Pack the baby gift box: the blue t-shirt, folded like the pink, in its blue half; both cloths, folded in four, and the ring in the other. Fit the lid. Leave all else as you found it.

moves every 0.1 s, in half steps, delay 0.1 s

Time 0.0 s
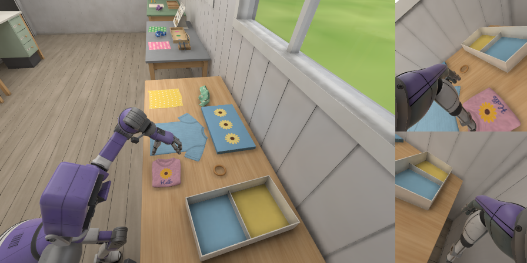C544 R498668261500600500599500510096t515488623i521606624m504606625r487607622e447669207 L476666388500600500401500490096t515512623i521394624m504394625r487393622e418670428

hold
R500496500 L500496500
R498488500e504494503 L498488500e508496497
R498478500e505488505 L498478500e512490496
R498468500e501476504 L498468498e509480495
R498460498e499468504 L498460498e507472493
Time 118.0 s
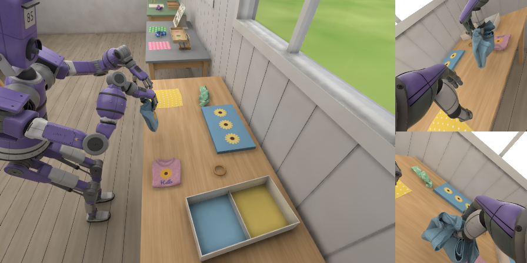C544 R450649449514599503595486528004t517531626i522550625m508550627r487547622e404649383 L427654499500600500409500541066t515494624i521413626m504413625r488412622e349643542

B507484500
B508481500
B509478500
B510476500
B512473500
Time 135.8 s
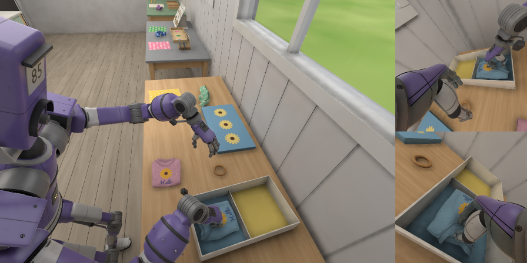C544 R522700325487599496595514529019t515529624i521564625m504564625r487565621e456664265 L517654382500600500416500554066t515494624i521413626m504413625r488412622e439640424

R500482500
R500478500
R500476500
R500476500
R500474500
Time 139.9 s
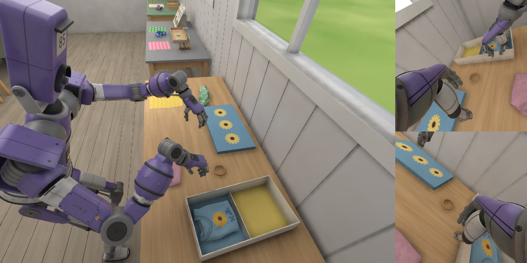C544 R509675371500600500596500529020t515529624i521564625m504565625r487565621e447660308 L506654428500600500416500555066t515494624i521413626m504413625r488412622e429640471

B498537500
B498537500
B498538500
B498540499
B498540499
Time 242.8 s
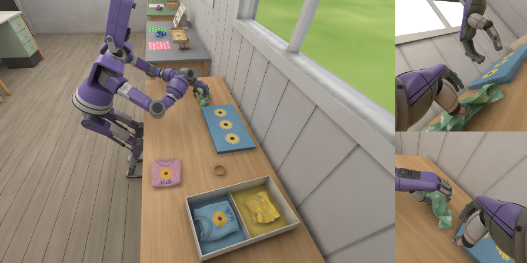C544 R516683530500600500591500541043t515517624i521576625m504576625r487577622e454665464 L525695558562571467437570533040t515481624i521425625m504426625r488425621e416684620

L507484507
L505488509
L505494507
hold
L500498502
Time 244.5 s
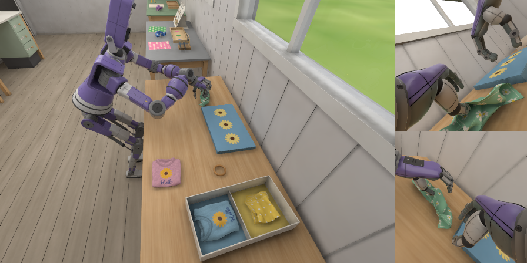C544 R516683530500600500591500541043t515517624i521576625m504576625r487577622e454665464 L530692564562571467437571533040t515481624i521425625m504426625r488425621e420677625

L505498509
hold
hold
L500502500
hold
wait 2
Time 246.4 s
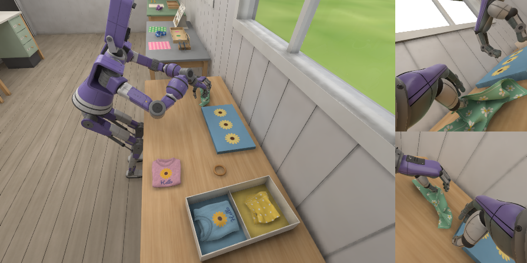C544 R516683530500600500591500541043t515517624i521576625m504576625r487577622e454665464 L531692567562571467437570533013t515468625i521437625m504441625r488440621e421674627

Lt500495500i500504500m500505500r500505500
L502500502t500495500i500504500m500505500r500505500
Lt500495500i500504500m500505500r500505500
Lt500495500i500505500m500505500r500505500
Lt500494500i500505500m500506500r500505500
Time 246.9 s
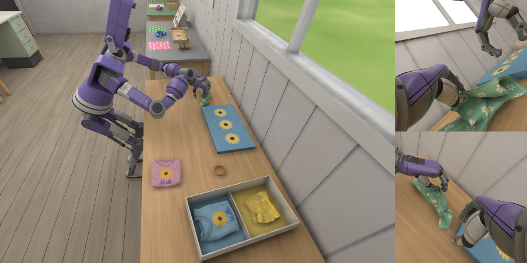C544 R516683530500600500591500541043t515517624i521576625m504576625r487577622e454665464 L532693568562571467437570533000t515460625i521444625m504449626r488449622e422673627

Lt500494500i500505500r500504500
Lt500493499i500506499
Lt500497498i500507498
Lt500493498i500504499
Lt501480494i499509497m501506497
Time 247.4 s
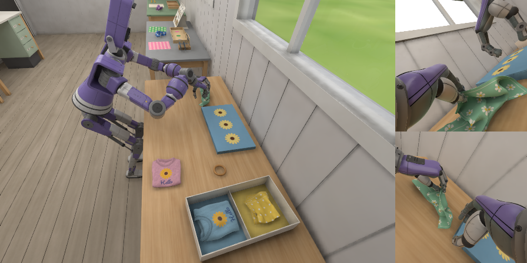C544 R516683530500600500591500541043t515517624i521576625m504576625r487577622e454665464 L532693568562571467437570533000t515461626i522448626m504451627r488453622e422673627

Lt502468488i498514494m501509495
Lt504461482i497519491m501512493
hold
hold
Lm501510494
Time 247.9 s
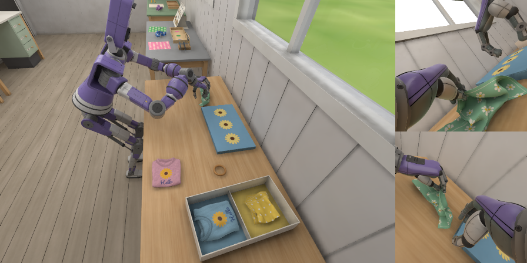C544 R516683530500600500591500541043t515517624i521576625m504576625r487577622e454665464 L532693568562571467437570533000t517457626i524447626m504453626r488453622e422673627

hold
hold
R498498498 L500496500
R495498495500498498500 L498490500
R493496491501496496500 L496482503
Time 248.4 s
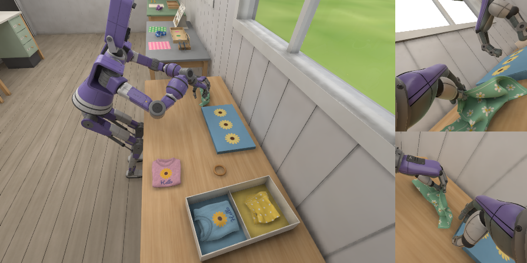C544 R515682530500600500591500541043t515517624i521576625m504576625r487577622e454665463 L532692567562571467437570533000t518457626i524447626m506453626r488453622e422673627

R490494487503496494500 L497476504
R488494483505496493500 L497468504
R486494482505494493500 L495464505
R483492480505492491500 L493456505
R481490478505492491500 L491452507
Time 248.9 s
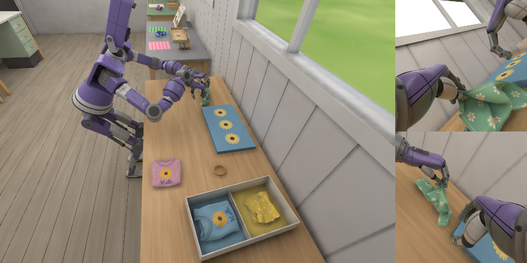C544 R512681526506600504589493545043t515517624i521576625m504576625r487577622e450666457 L530685569562571467437570533000t518457626i524447626m506453626r488453622e421672629

R479490479505492491500 L489450508
R481490478507492489500 L489448508
R481490480507492489500 L489446508
R482490482507492489500 L487446508500498500500
R480492488507492489500 L485450508500496500500
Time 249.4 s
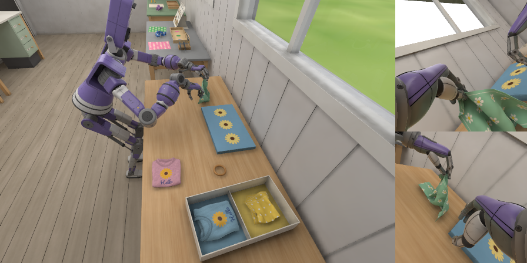C544 R508678521516598510584481550043t515517624i521576625m504576625r487577622e443667447 L528671571562571467437570533000t518457626i524447626m506453626r488453622e421667633

R481490490507492489500 L485450508500494500500
R481490494507492489500 L485450506500494500500
R483490496509492489500 L483448506500494500500
R484492498509494491500 L481448509500494500500
R482490498509494491500 L481450507500494500500
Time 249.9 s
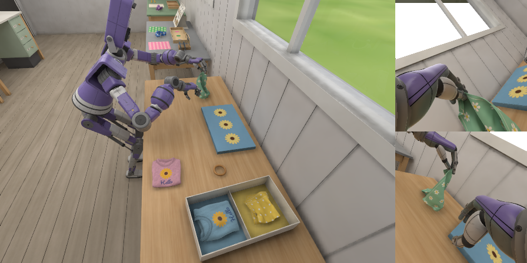C544 R503675519525595518578469555043t515517624i521576625m504576625r487577622e436668440 L523657573564571470435570530000t518457626i524447626m506453626r488453622e420665636

R482492498509494489500 L481450507500494500500
R484492498511494489500 L479450507500494500500e502480512
R484492498511494489500 L479450507500494500500e500478514
R484490498509494489500 L479450507500494500500
R484492498509494489500 L478450505500494500500
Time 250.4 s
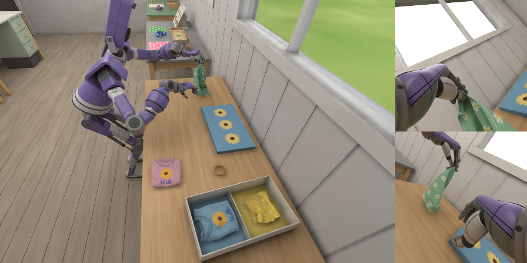C544 R499673519533590527571457555043t515517624i521576625m504576625r487577622e430669434 L518644575566571474434571526000t518457626i524447626m506453626r488453622e420661638

R484492498509494491500 L478450505500494500500
R484492498509494491500 L477452507500496500500
R486490500511494489500 L475452507500496500500
R486492500511496489500 L475452507500494500500
R486492500509496491500 L476454503500494500500
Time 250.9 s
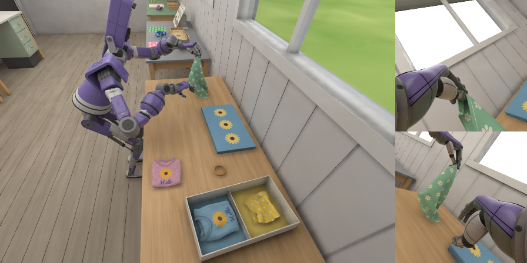C544 R495670520541584537563445555043t515517624i521576625m504576625r487577622e423668429 L512631577567571477433571522000t518456626i524447626m506453626r488453622e420655640

R488494500507496491500 L478460503
R490494501507494491500 L480466505500496500500
R492496501505496493500 L482472504
R494496501505498495500 L486476502
R496496501503498496500 L490482503500498500500
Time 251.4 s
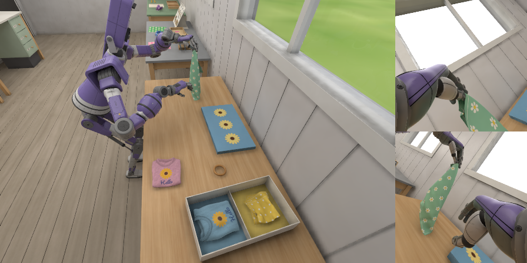C544 R492668520545578543557438554043t515517624i521576625m504576625r487577622e417668426 L506621578568571480432571520000t518456626i524447626m506453626r488453622e421650641

R498498500502498498500 L494488503
L496492501
hold
hold
hold
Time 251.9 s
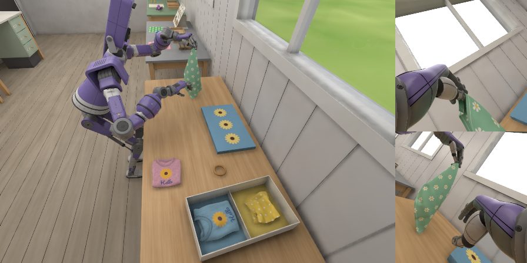C544 R492668520546577545555436553043t515517624i521576625m504576625r487577622e416668426 L505619578568571480432571520000t518456626i524447626m506453626r488453622e422649642

hold
hold
hold
hold
hold
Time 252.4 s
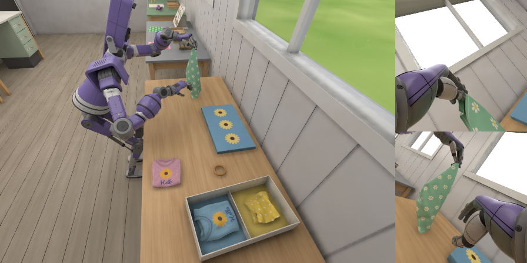C544 R492668520546577545555436553043t515517624i521576625m504576625r487577622e416668426 L505619578568571480432571520000t518456626i524447626m506453626r488453622e422649642

hold
hold
hold
hold
hold
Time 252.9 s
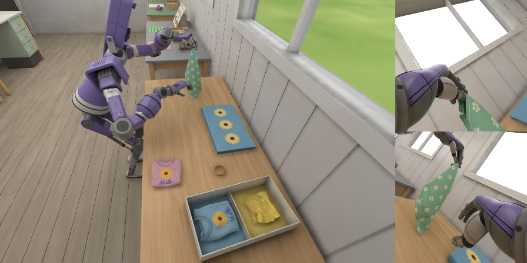C544 R492668520546577545555436553043t515517624i521576625m504576625r487577622e416668426 L505619578568571480432571520000t518456626i524447626m506453626r488453622e422649642

hold
hold
hold
hold
hold
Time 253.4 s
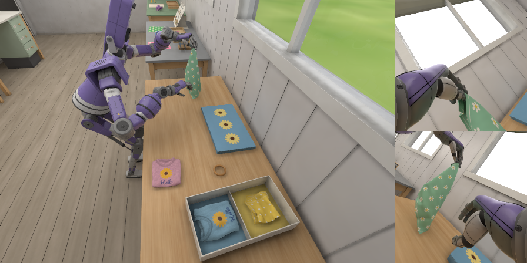C544 R492668520546577545555436553043t515517624i521576625m504576625r487577622e416668426 L505619578568571480432571520000t518456626i524447626m506453626r488453622e422649642

hold
hold
hold
hold
hold
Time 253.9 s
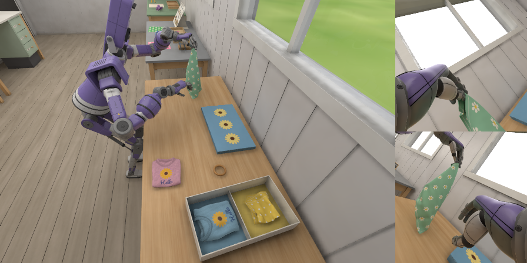C544 R492668520546577545555436553043t515517624i521576625m504576625r487577622e416668426 L505619578568571480432571520000t518456626i524447626m506453626r488453622e422649642

hold
hold
hold
hold
hold
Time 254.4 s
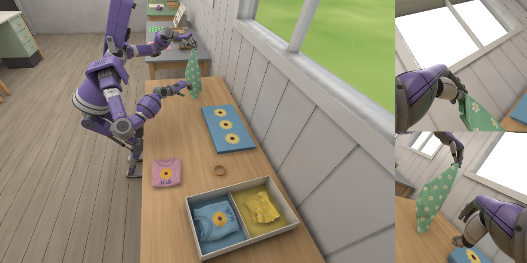C544 R492668520546577545555436553043t515517624i521576625m504576625r487577622e416668426 L505619578568571480432571520000t518456626i524447626m506453626r488453622e422649642

hold
hold
hold
hold
hold
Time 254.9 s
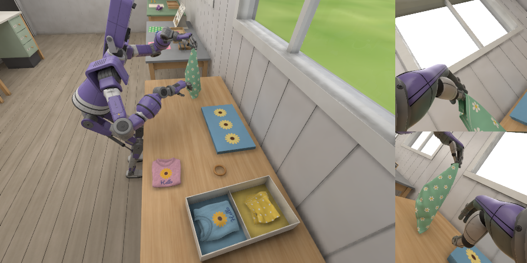C544 R492668520546577545555436553043t515517624i521576625m504576625r487577622e416668426 L505619578568571480432571520000t518456626i524447626m506453626r488453622e422649642

hold
hold
hold
hold
hold
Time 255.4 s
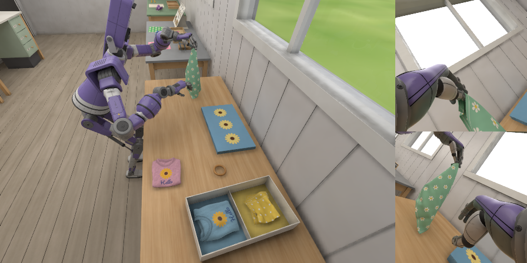C544 R492668520546577545555436553043t515517624i521576625m504576625r487577622e416668426 L505619578568571480432571520000t518456626i524447626m506453626r488453622e422649642

hold
hold
hold
hold
hold
L500500500500496502500
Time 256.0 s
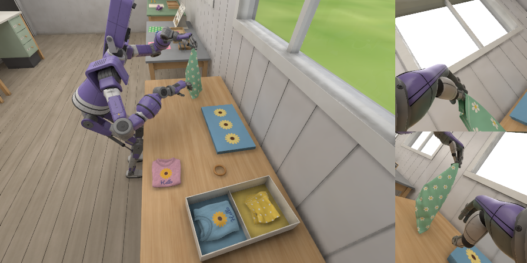C544 R492668520546577545555436553043t515517624i521576625m504576625r487577622e416668426 L505619578568571480432571520000t518456626i524447626m506453626r488453622e422649642

L500500500499492504500
L500498498497486508500
L500498498495482511500
L500498498496478513500
L500500498494474515500e529474478
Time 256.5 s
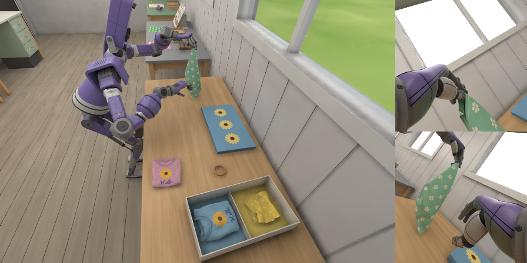C544 R492668520546577544555436553043t515517624i521576625m504576625r487577622e416668426 L505619578565575486426567510000t518456626i524446626m506453626r488453622e425647639

L502498498494470517500
L502496500494468517500
L500496500494468517500
L500498498492468519500
L502498498492466519500
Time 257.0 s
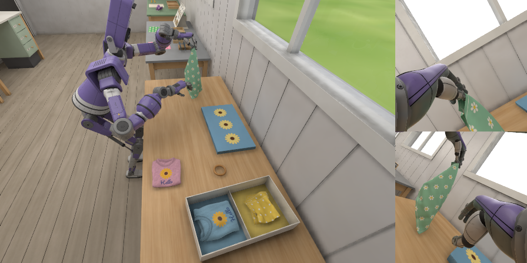C544 R492668520546577544555436553043t515517624i521576625m504576625r487577622e416668426 L505619579555583498417554484000t518456625i524446626m506453626r488453622e434640631

L502498498494466517500
L502498498494468517500
L500500498494468519500e522458465
L502498498494468519500e511440478
L502498500494468517500e499416492
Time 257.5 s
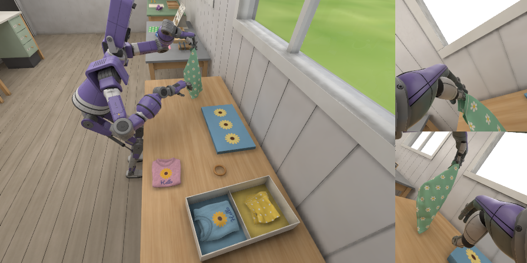C544 R492668520546577544555436553043t515517624i521576625m504576625r487577622e416668426 L504619578539592507419538456000t518456625i525446627m506453626r488453622e441631621

Re500502500 L502498500492468517500e489402495
L500498502492468519500e486402488
L500496502492468517500e489418477
L502498502492468517500e492430469
L502498502492470517500e493440465
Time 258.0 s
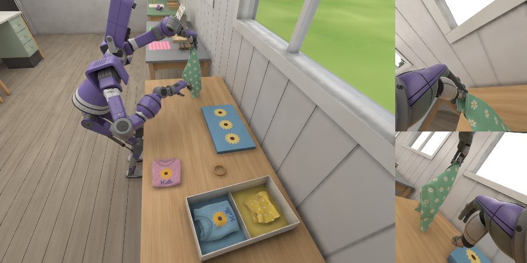C544 R492668520546577545555436553043t515517624i521576625m504576625r487577622e416668426 L504619579521597510431522431000t518455625i525446627m506453626r488453622e440608617

L502498502494472517500e493446463
L502498500494476513500e496462466
L502498500495480511500e496472470
L500500500497486508500
L500498500499490504500e498486484
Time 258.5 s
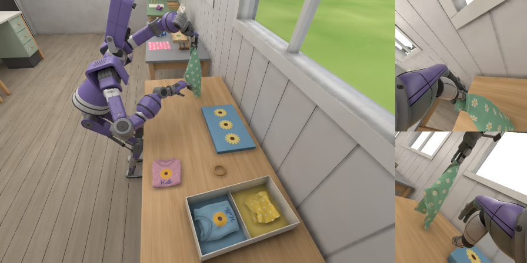C544 R492668520546577545555436553043t515517624i521576625m504576625r487577622e416668426 L504619579506599508446510416000t518455625i525446627m506453626r488453622e438596608

L500500500
L500498502500498500500
hold
L500500500
hold
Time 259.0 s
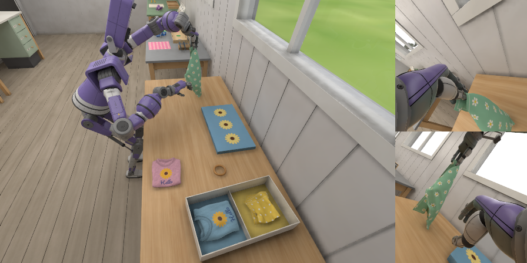C544 R492668520546577545555436553043t515517624i521576625m504576625r487577622e416668426 L504619579505600508449509415000t518455625i525446627m506453626r488453622e438594606

hold
hold
hold
hold
hold
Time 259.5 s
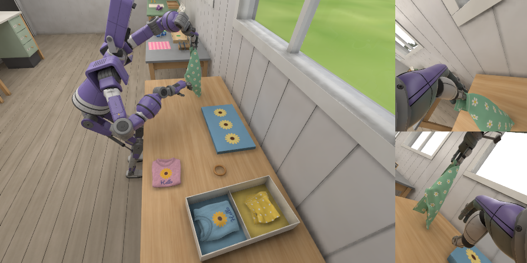C544 R492668520546577545555436553043t515517624i521576625m504576625r487577622e416668426 L504619579505600508449509415000t518455625i525446627m506453626r488453622e438594606

hold
hold
hold
hold
hold
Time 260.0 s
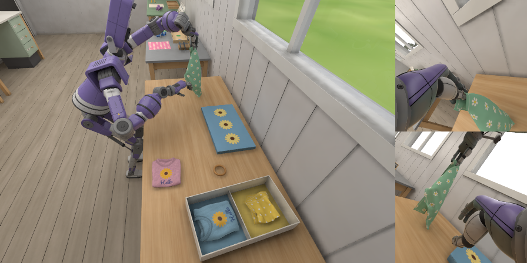C544 R492668520546577545555436553043t515517624i521576625m504576625r487577622e416668426 L504619579505600508449509415000t518455625i525446627m506453626r488453622e438594606

hold
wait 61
R500494500500500498500 L500494500
R500480500e498482498 L498480500e496480499
R500462500e498466500 L498462498e494462497
R500448500e498456502 L498448498e493454495
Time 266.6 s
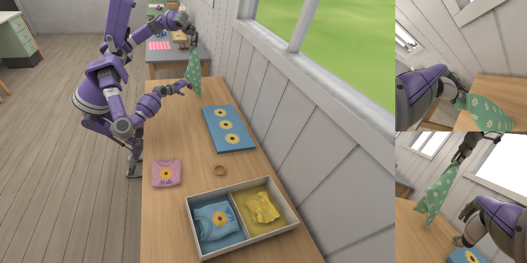C544 R492665520547576544555435553043t515517624i521576625m504576625r487577622e416667426 L504615579505600508449509415000t518455625i525446627m506453626r488453622e438593605

R498444500500500500500e500456502 L500442500e495456491
R500446500e500456502 L500444500e495458493
R500452500e498458502 L500454500500500498500e495460495
R500458500e496460503 L500460500e497464496
R500468500e492464503 L502468502500500500500e497468496
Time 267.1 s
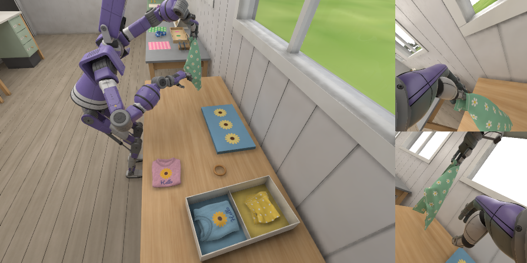C544 R492650520547576545555435553043t515517624i521576625m504576625r487577622e417655427 L504601579506600507449509415000t518455625i525446627m506453626r488453622e436581603

R500486500500500502500e488472504 L504484501500500502500e500478498
R500502500 L504502499
L502506500
hold
hold
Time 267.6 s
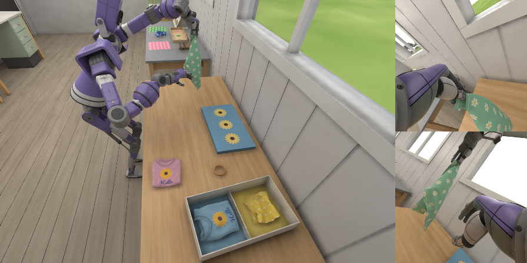C544 R492648520546577545555436553043t515517624i521576625m504576625r487577622e415649427 L504599579504600507449509415000t518455625i525446627m506453626r488453622e436577603

hold
hold
hold
hold
hold
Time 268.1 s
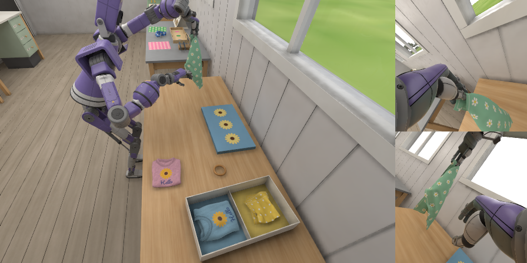C544 R492648520546577545555436553043t515517624i521576625m504576625r487577622e415649427 L504599579505600507449509415000t518455625i525446627m506453626r488453622e436577603

hold
hold
L498500498498494500500
L498502498496488501500e497490490
L496504497492482503500e496482482
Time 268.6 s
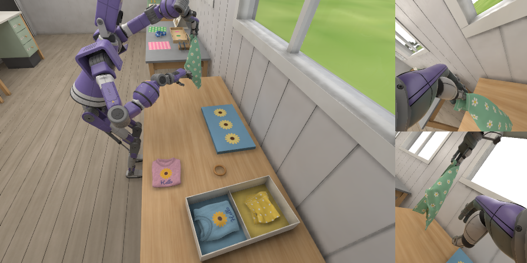C544 R492648520546577545555436553043t515517624i521576625m504576625r487577622e415649427 L504599579504600507451508413000t518455625i525446627m506453626r488453622e436577602

L493504495488474504500e495480476
L493506495488470502500e497482474
L493506495488470502500e497482474
L493506495488470504500e496484472
L491506493486468504500e496486472
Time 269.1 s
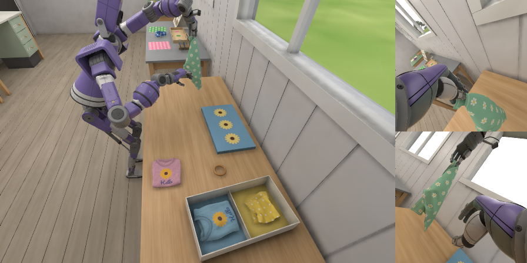C544 R492648520546577545555436553043t515517624i521576625m504576625r487577622e415649427 L502601578501600497474498404000t518455625i525446627m506453626r488453622e435572597

L491508493488468502500e497490476
L493508495488468502500e497490474
L493506495488470502500e497492476
L493504495488472502500e499494478
L494504497490478501500
